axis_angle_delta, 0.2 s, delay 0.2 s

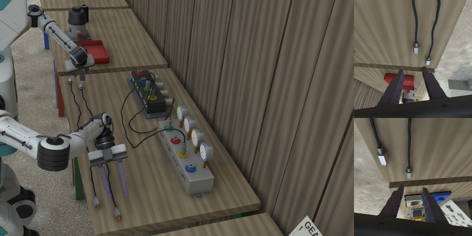R 435 -442 79, 9 -71 -70, 97 -8 21, 46. L 443 418 101, 12 70 -70, -98 -5 -21, 46. Base. Camera 175 -1520 1144, 32 77 -55, 94 -33 9

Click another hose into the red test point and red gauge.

right position: -0.5 -0.3 -1.8; rotation: -0.44 0.88 0.19 13.0
left position: 0.0 0.1 -3.9; rotation: 0.45 0.87 -0.21 13.1
base: 0.0 0.0 0.0
